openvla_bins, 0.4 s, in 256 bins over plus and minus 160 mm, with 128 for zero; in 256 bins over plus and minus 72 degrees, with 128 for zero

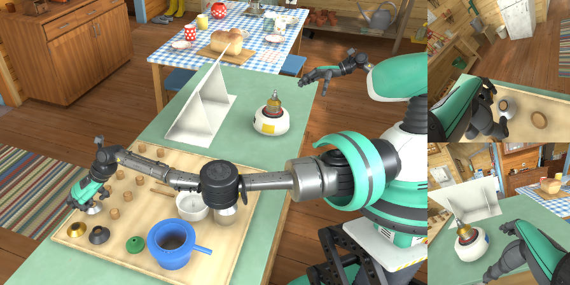R 415 -230 1426, -57 82 2, -68 -48 55, 96, tips 15 -12 123, 21 106 124, 4 106 125, -13 107 122, -28 104 102. L -386 191 1059, 1 69 72, 91 -31 29, 36, tips 15 -12 111, 15 -82 113, 6 -44 75, -10 -40 66, -22 -39 59. Base. Camera 858, 0 -78 -63

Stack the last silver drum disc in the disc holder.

128 128 128 128 128 128 255 128 128 128 128 128 128 128 128 128 128 128 128 128 128 128 128 141 143 128 128 128 94 128 128 128 128 128 128 128 128 128 128 128 128 128 128 128 128 128 128
